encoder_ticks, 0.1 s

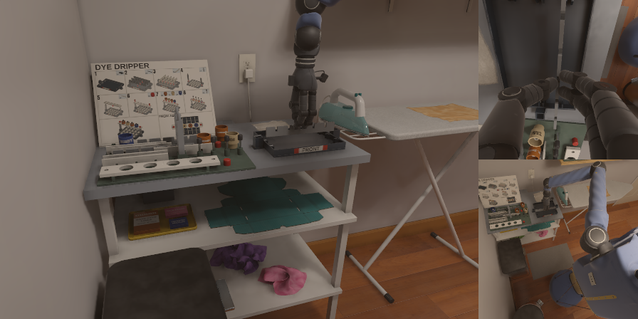R joints 83 127 -117 99 -56 -2 -24, 51 -923 95, 1 -3 -100, 9 100 -3, 0, tips 0 -12 176, 15 10 178, -15 10 178. Torso joints 924. Base. Camera 619 -34 402, -34 -86 -39, -93 37 0
2992,3496,715,3172,1414,2025,1769,0,0,-12,176,15,10,178,-15,10,178,924,0,0,2048

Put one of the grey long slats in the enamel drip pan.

2982,3507,707,3188,1428,2022,1770,0,0,9,165,15,-5,171,-15,-6,171,915,0,0,2048
